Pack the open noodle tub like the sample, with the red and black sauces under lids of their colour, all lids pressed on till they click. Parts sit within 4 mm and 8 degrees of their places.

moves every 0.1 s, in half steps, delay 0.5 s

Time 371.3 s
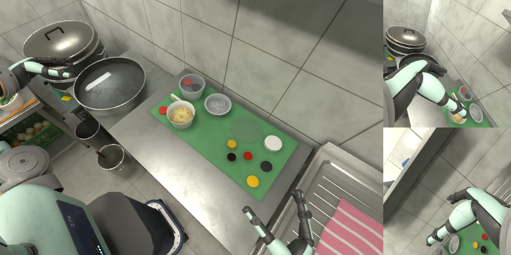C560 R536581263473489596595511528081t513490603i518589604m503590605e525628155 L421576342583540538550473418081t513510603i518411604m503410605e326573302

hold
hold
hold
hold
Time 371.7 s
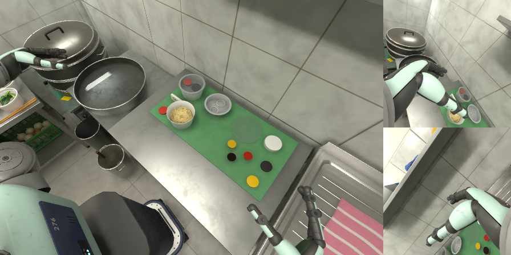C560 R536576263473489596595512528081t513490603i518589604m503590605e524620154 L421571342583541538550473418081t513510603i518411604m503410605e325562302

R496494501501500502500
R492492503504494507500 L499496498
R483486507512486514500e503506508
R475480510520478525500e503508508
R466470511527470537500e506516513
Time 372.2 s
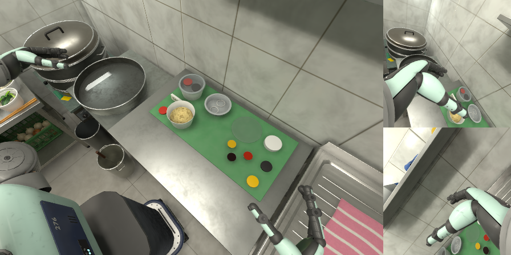C560 R536576263473489596595512528081t513490603i518589604m503590605e524620154 L421571343583541538551473418081t513510603i518411604m503410605e325562302

R460460508535462549500e508522523
R459450504542454559500e509526528
R463438496549444569500e510528532
R471430486554436580500e511530538
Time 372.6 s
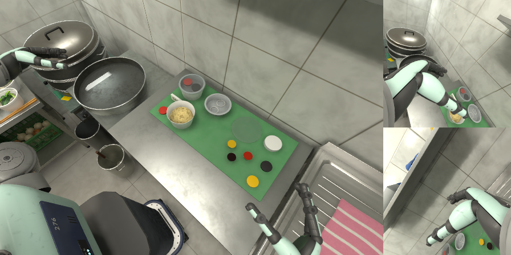C560 R534575264469483594593517534081t513490603i518589604m503590605e524621155 L421571342583541538551473418081t513510603i518411604m503410605e326562302

R484426477556428590500e511534545
R505428468557420599500e510534554
R530434465560416607500e511534560
R556450469563410614500e511534570
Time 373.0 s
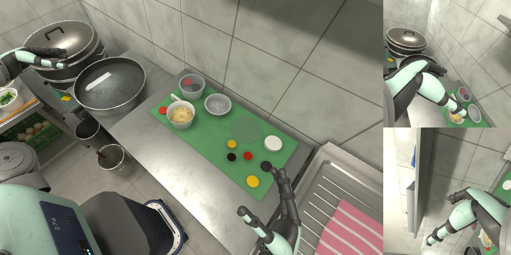C560 R526565265458447574569535564081t513490603i518589604m503590605e526625160 L421571342583541538551473418081t513510603i518411604m503410605e326562302

R574474481565406618500e507532575
R592504503563406622500e504528577
R595534530561406626500e502522581
R584564559556410626500e500518582
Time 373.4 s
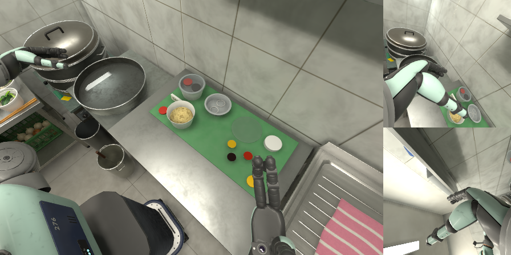C560 R524549258485404524499525597081t513490603i518589604m503590605e528632170 L421571343583541538551473418081t513510603i518411604m503410605e326561302

R562592588550418628500e495514585
R535618609544428630500e489514587
R503640616538440631500e482516584
R477658609531458629500e473522578
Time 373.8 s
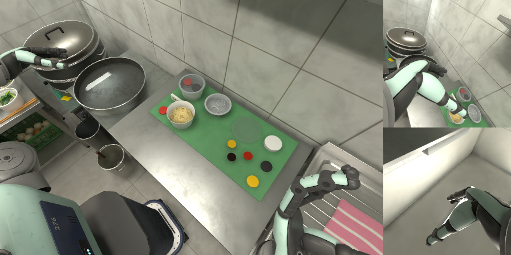C560 R543544254566425500445452568081t513490603i518589604m503590605e530638186 L421571343583541538551473418081t513510603i518411604m503410605e326561302

R461666589523478620500e465532567
R453664563516494605500e458538555
R449654539511508591500e453544544
R451636521507518578500e451542535
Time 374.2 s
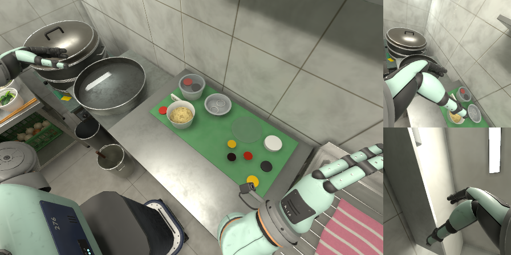C560 R559567274592504540498401514081t513490603i518589604m503590605e528642204 L421571343583541538551473418081t513510603i518411604m503410605e326561302

R453618510504524563500e451538528
R457602500500526550500e452534522
R459584496498526540500e456530520
R465566495499524530500e461526517
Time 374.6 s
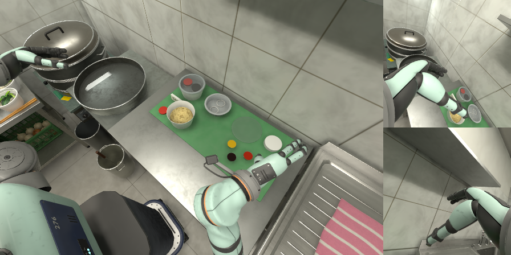C560 R550605296549561562576435503081t513490603i518589604m503590605e520649218 L421571343583541538551473418081t513510603i518411604m503410605e326562302

R469550494498518523500e467520512
R477534494500514517500e475514510
R484522494499510510500e481510508
R492510496499506506500e489506505
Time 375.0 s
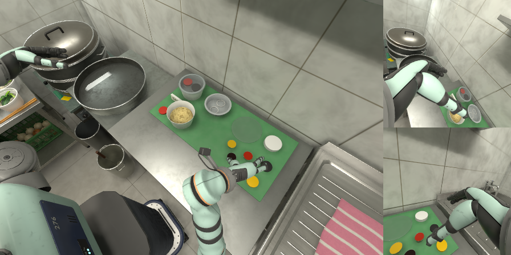C560 R539634299524577559597480487081t513490603i518589604m503590605e510658223 L421571343583541538551473418081t513510603i518411604m503410605e326561302

R498502497
hold
hold
hold
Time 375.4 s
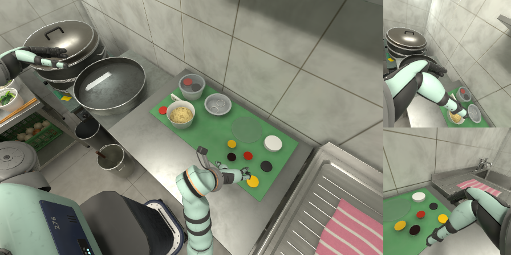C560 R532647298518581556596498473081t513490603i518589604m503590605e503663225 L421571343583541538550473418081t513510603i518411604m503410605e326561302

hold
R498496497
R498492494
hold
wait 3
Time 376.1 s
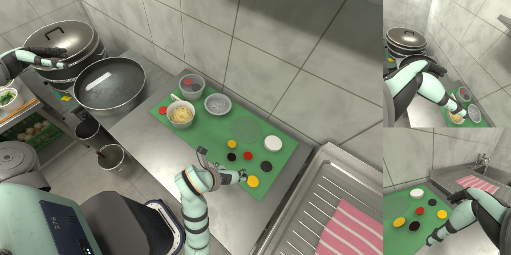C560 R531649298517582555595500470081t513490603i518589604m503590605e501664226 L421571343583541538550473418081t513510603i518411604m503410605e326562302

L507502493496504498500
L520512487486510493500e506500516
L537522480475516488500e510498525
L554528469462520482500e516498538
L565534454447524475500e520502551
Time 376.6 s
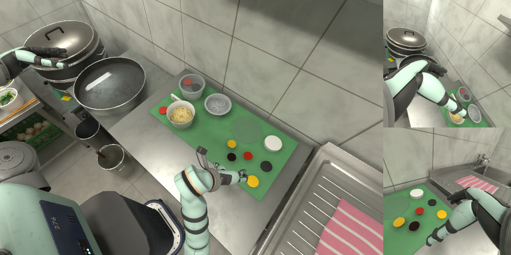C560 R531648297517582555595500470081t513490603i518589604m503590605e501664226 L421571343583541538550473418081t513510603i518411604m503410605e326562302

L573534441431528469500e524510564
L577526429415528463500e528516573
L574514421398522460500e532526580
L570494421381516460500e535536585
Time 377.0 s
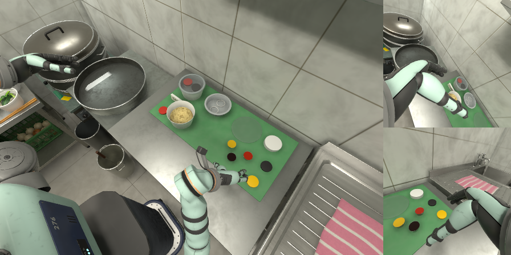C560 R531648297517582555595500470081t513490603i518589604m503590605e501664226 L428575340589539524541458419081t513510603i518411604m503410605e327561306

L565472435365508461500e539550587
L557452464352498463500e539564587
L550444500339490469500
L544450543330482477500
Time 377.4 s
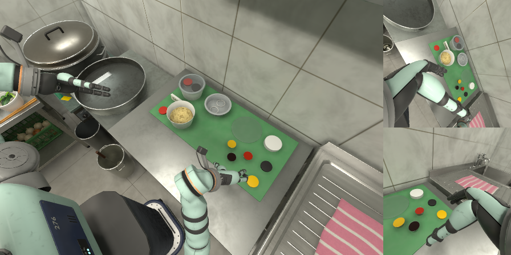C560 R531648297517582555595500470081t513490603i518589604m503590605e501664226 L445581325598518490511413452081t513510603i518411604m503410605e332562319

L537472586326474485500
L530508620324468493500
L522552637325466502500e523618535
L514598635330464509500e522622522
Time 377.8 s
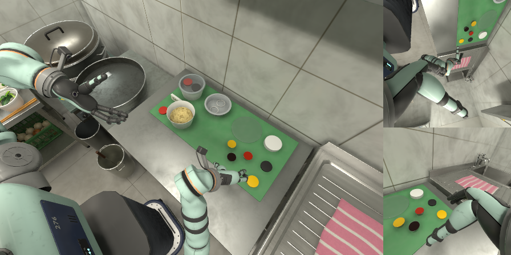C560 R531648297517582555595500470081t513490603i518589604m503590605e501664226 L458573315596474494481417552081t513510603i518411604m503410605e340572337

L503636619339462515500e514620507
L490660589349464520500e507614493
L481670554361466524500e503604483
L474666522375470526500e499592477
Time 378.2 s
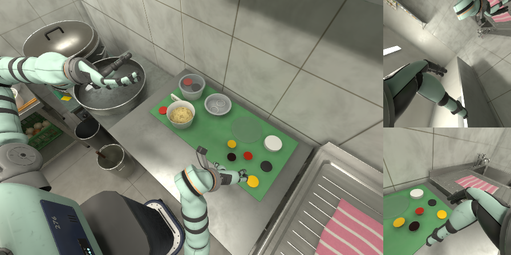C560 R531648297517582555595500470081t513490603i518589604m503590605e501664226 L466572339589493545459530586081t513510603i518411604m503410605e346593350

L470650499393474527500e498580472
L469628480410478527500e498566472
L471602471426484523500e498552475
L475576471445488518500e498538479
